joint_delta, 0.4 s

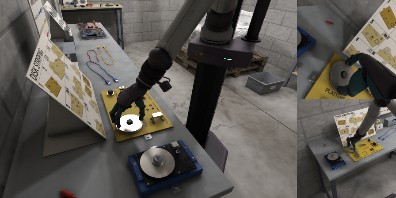R joints -9 52 -28 104 1 -4 37, 572 -151 31, 0 0 -100, 77 -64 0, 72, tips 15 6 125, 23 92 126, 6 95 126, -11 43 57, -22 42 52. Torso joints 758. Base. Camera 966 131 451, -73 -39 -56, -48 88 2

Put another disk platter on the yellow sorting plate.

R501514502497503490502485t501525497i499491500m500485499r500500500l501500501 B500500500
